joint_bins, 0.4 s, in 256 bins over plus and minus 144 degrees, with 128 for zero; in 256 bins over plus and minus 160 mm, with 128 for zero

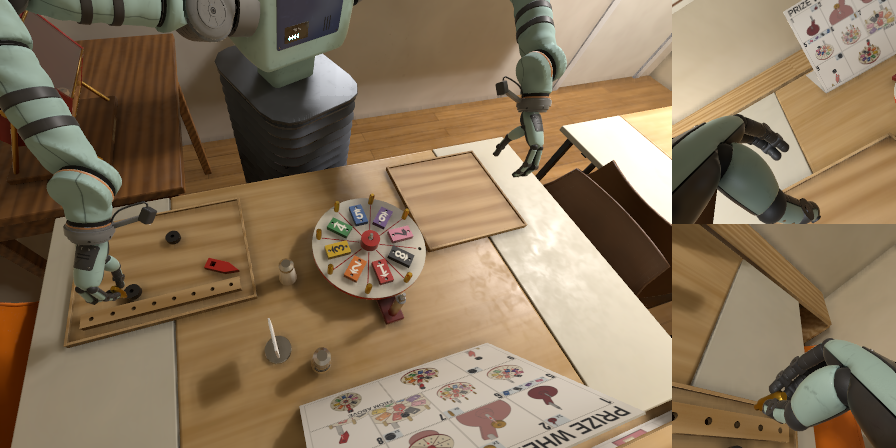R joints 30 115 -65 105 60 -37 104, 367 -626 133, 0 -1 -100, 65 -76 0, 5, tips 13 29 104, 18 48 105, 3 46 105. L joints 96 64 -99 86 -88 32 -158, 622 192 192, -7 -29 -96, -97 26 -1, 57, tips 13 -4 104, 18 -74 105, 4 -74 105. Torso joints 218. Base. Camera 765 -479 706, -40 39 -83, 62 78 7

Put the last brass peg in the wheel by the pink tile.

132 123 134 137 127 117 129 0 128 128 128 128 127 128 128 128 128 128 128 128 128 128 128 128 183 128 128 128 128 128 128 128 128 128 128 128 128 128
